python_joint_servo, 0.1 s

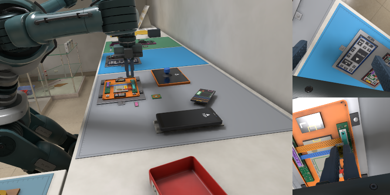R joints 98 44 -100 113 -86 83 -1, 409 -157 905, -1 1 -100, 94 -35 -1, 8. L joints 110 34 -83 104 -69 103 -106, 402 111 1078, 0 0 -100, 0 100 0, 110. Torso joints 344. Base. Camera 98 -934 1179, 40 82 -42, 89 -46 -6
right.servo_j([1.705, 0.766, -1.754, 1.980, -1.503, 1.447, -0.014])
right.gripper.move(0.008)
left.servo_j([1.915, 0.591, -1.450, 1.818, -1.209, 1.794, -1.854])
left.gripper.move(0.110)
torso.move(0.344)
base.move(0.000, 0.000, 0.000)

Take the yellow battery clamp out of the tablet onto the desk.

right.servo_j([1.698, 0.845, -1.753, 1.894, -1.508, 1.460, -0.177])
right.gripper.move(0.000)
